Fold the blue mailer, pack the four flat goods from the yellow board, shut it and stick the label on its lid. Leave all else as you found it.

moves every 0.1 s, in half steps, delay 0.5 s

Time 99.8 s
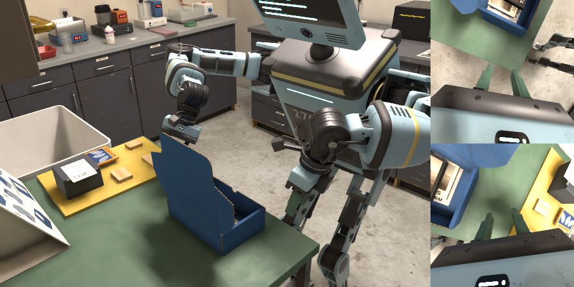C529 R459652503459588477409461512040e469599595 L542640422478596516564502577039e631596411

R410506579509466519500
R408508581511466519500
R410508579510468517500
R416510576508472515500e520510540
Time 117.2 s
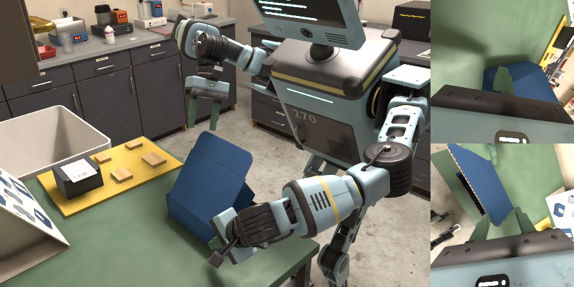C529 R494616477483585451417461460055e479574578 L492669426455571553454430555000e591617421

hold
R498500502500500500500
R500504500500500500492 L502500500
R505516491497500505500 L508500503
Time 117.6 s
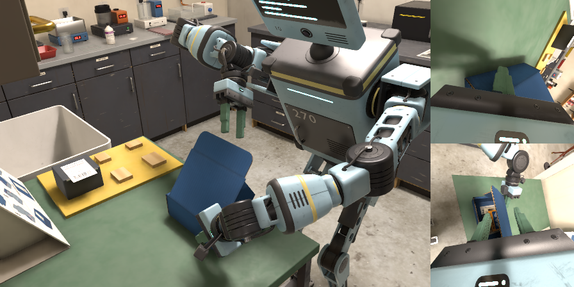C529 R513615464493571430438442447050e480575571 L486671434454571554454429554000e584620426

R508528485495502507485 L513500506500502500500
R507530479495502507500 L511500505
R503528475497500505489
R498528474
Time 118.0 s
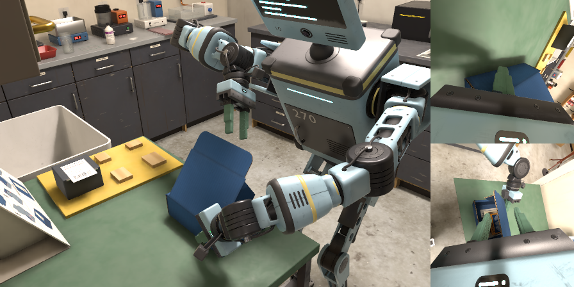C529 R514615464494570429438441448050e480575570 L485671434454571554454429554000e584620426

R496526474
R498514484
R499504496
hold
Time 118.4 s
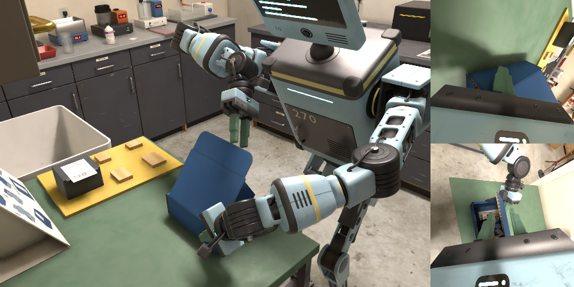C529 R515620460490567427441437450026e480577567 L488671435455571554455429555000e586620424

R500500502500502500478 L500500500
R500500500
R500500500500500500500
hold
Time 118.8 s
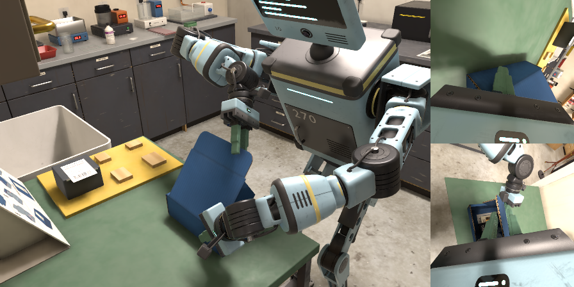C529 R515624455490567427441437450022e480580562 L488671435455571554455429555000e586620424

hold
hold
hold
hold
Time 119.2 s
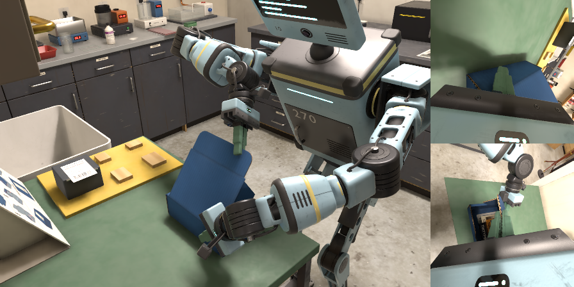C529 R515624456490567427441437450003e480580562 L488671435455571554455429555000e586620424

L498500498
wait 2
R500500500496500503500
R500506502486500516500e500498502
R505512503474500532500
R507514505467500541500
R505514503466498543500
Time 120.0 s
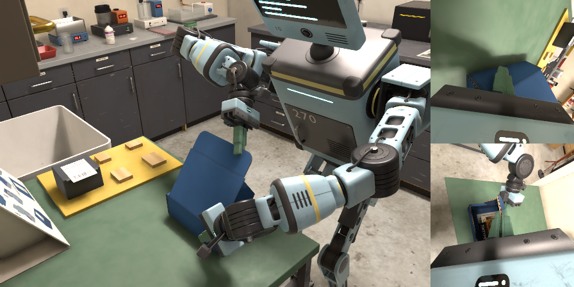C529 R515624456490567427441437450002e480580562 L487671435455571554455429555000e586620424

R502514500466498543500
R502514498465500541500e498542468
R500516498465500541500e503544463
R499516496466500543500e501554464
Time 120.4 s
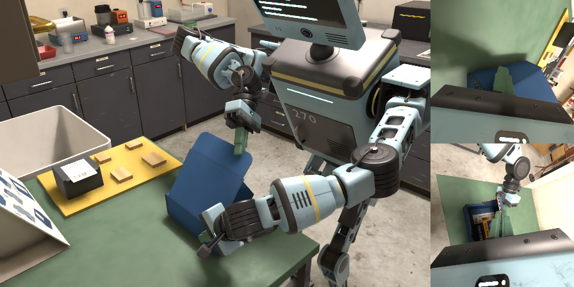C529 R515625456482558420449425457002e480580562 L487671435455571554455429555000e586620424

R499520496466500543500e503554461
R500520498466500543500e509552462 L500502502e502500500
R497520496466500543500e511552464
R495520497468500543500e512548468
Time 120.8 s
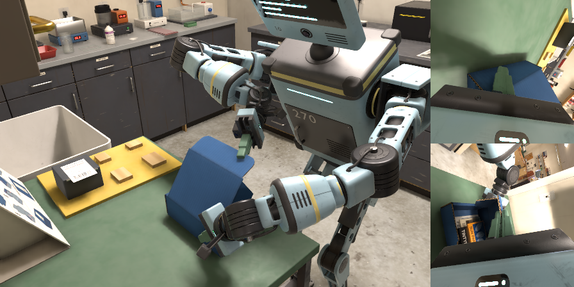C529 R516628457469528409476405479003e479588556 L487671435455571554455430555000e586620424

R495518495467500541500e507562479
R495520495471500536522e499576494
R498528498491500511500e490570516
R502540502516502484529e485550526
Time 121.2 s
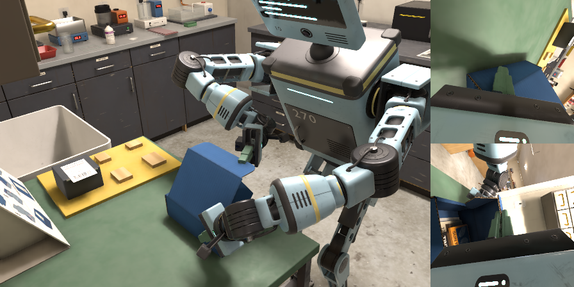C529 R516632457466493406506400505002e480600549 L487671435455571554455429555000e586620424

R505538505528502468500e489520522
R507534507531500463500e490500517
R507528507533500461500e490488516
R507524507535502459500e490482516
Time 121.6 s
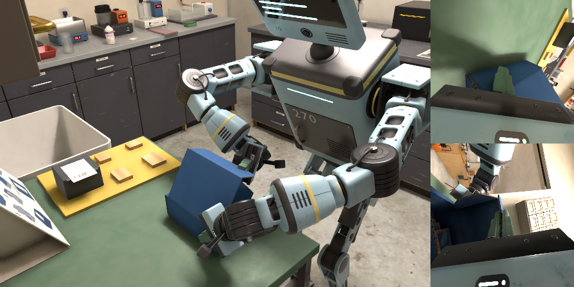C529 R515636456473461412534411529011e481613544 L487671435455571554455430555000e586620424

R507522509536502457500e488476518
R509520509538500454500e490472517
R509522509538500454500e490472517
R509524509538500454500e492472517
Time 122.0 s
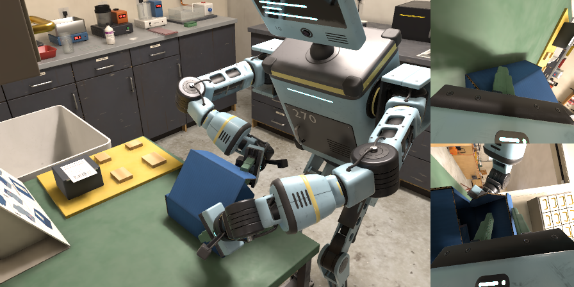C529 R516643457467480408517403515041e479619549 L487671435455571554455429555000e586620424

R507526509538500456500e496474515
R507524507536502457500e496470513
R503520506536502457500
R500518502534502457500
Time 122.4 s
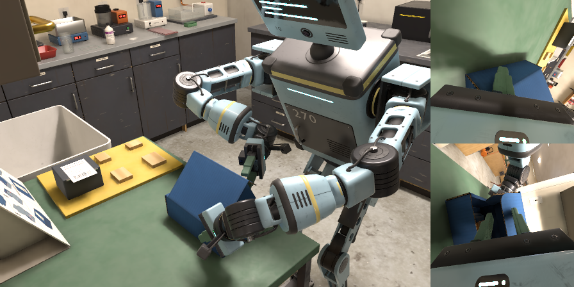C529 R518648459466515407487402489041e477615552 L487671435455571554455429555000e586620424

R498520500527502464500
R498522500521500475500
R500526502512500486500
R503526504
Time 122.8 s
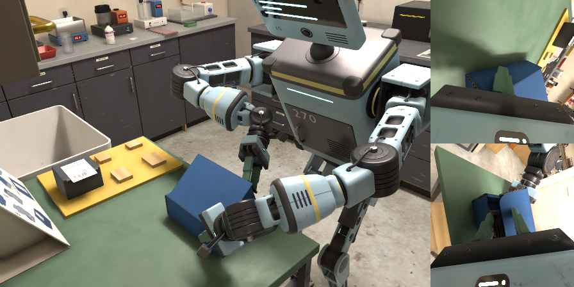C529 R521652461477548416457417464040e475609555 L487671435455571554455429555000e586620424

R505528505504502497500
R505526505504502497500
R503518504
hold
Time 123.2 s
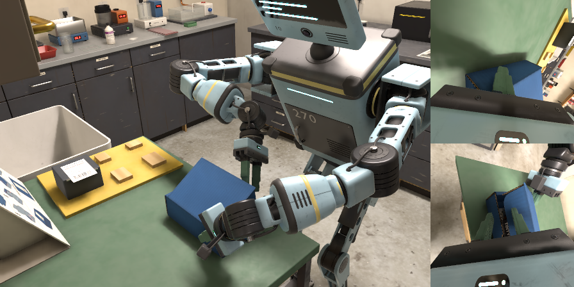C529 R522656462492568427439439449040e475606558 L487671435455571554455429555000e586620424

hold
hold
R506488517502502500500e497480506 L490480489498498498500
R511468537506504501497 L481458482495498495510
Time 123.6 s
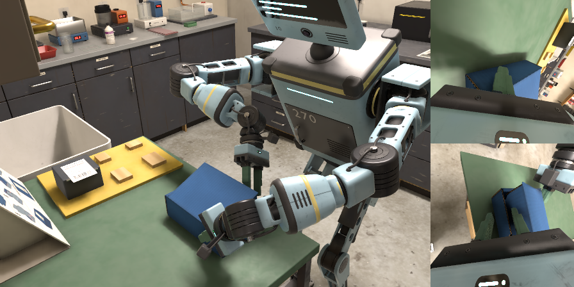C529 R523661463494570429438442448040e474609557 L487671435455571554455429555000e586620424

R496446547513508506500 L491432495486498488507
R472432548520514511496 L512420512477500481508
R454426549525520517500 L526420529473500478500e508402503
R440434549527524520500 L536436541470500474507
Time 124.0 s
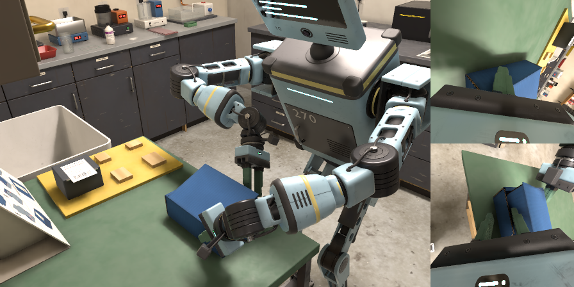C529 R524662463494570429437442448040e474610557 L487671435455571554455429555000e586620424

R414452546524534525500 L546452556468500472500
R389474544522542529496e514454510 L552470568468500470506
R375484542521548535500e514460502 L552486570465502468500
R370488540519548538500e513472494 L548502566463502469504
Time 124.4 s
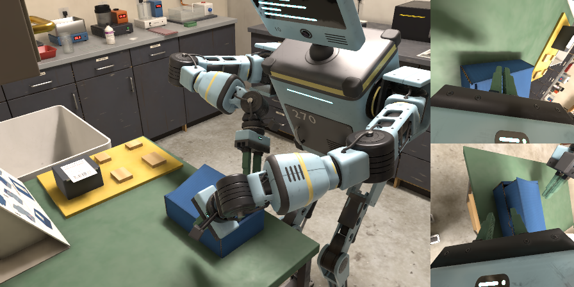C529 R522652472486576436437444447035e475598560 L486658434461580546448439561010e583609426

R371492534517546534500e509486491 L538522553468500474500
R372494526516544528500e505494491 L526538541475500479500
R373496516513538522500 L518548526486500488500
R376496507510532517500 L512546514495500497500
